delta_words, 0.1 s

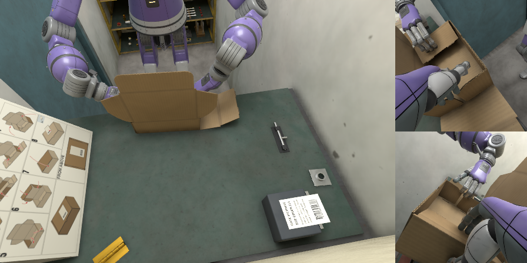R -237 636 499, 30 95 0, 95 -30 -1, 52, tips 15 16 124, 21 82 125, 4 83 125, -13 80 122. L 24 626 526, 21 98 0, 97 -21 9, 0, tips 64 -96 80, 23 -81 105, 4 -83 111, -13 -79 106. Base. Camera 1557, -2 85 53, 100 3 0

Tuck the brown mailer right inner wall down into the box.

R down 10 near 1 tipleft 5 close 9t501506500i500496500m500496500r500497500 L right 3 down 10 near 1 tipaway 1 tipright 2t500499499i501498501m500500501r497493502 B500500500
